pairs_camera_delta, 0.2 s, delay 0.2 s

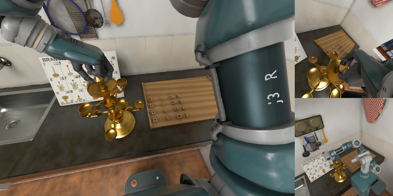R -159 -65 323, 0 63 78, 91 -32 26, 26, tips 15 24 124, 24 64 125, 7 66 126, -10 43 56, -22 42 51. Base. Head -10 50. Camera 542, 0 -64 -77

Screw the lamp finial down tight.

position x=+0 y=+1 z=+0 grip=-15 thumb thumb_x=+1 thumb_y=+19 thumb_z=-5 index index_x=-2 index_y=-10 index_z=-3 middle middle_x=-1 middle_y=-12 middle_z=-5 ring ring_x=+0 ring_y=-1 ring_z=+0 little little_x=+1 little_y=+0 little_z=+0 | base forward=+0 left=+0 turn_left=+0.0
